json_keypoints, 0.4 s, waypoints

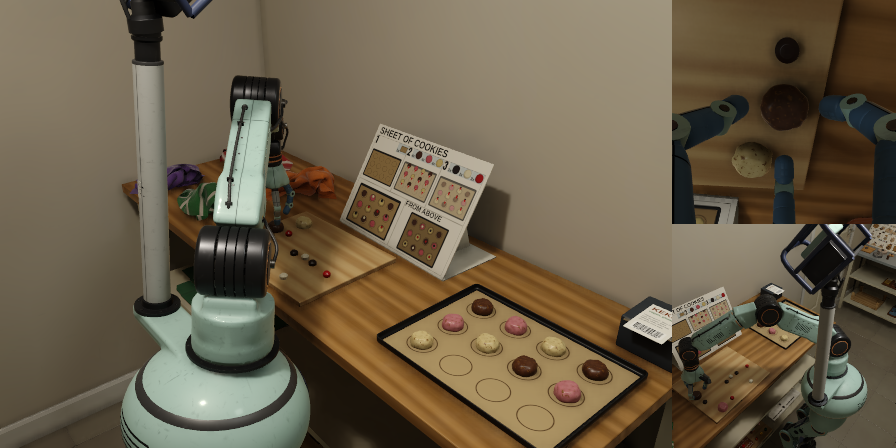R 374 501 61, -1 0 -100, 41 91 -1, 63, tips 0 -40 147, 34 20 146, -34 20 146. Base. Camera -448 -835 797, 55 71 -44, 78 -62 -2
{"arm": {"points": [375.0, 501.6, 181.2, 356.8, 463.1, 61.5, 391.3, 539.1, 61.0], "thumb": [0.0, -40.0, 146.8], "index": [34.2, 20.0, 146.4], "middle": [-34.2, 19.9, 146.4]}, "base": [0.0, 0.0, 0.000]}

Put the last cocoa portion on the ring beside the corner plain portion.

{"arm": {"points": [374.8, 501.2, 151.7, 359.5, 468.8, 31.9, 388.5, 532.8, 31.5], "thumb": [0.0, -31.5, 146.8], "index": [27.9, 16.3, 146.4], "middle": [-27.9, 15.8, 146.4]}}
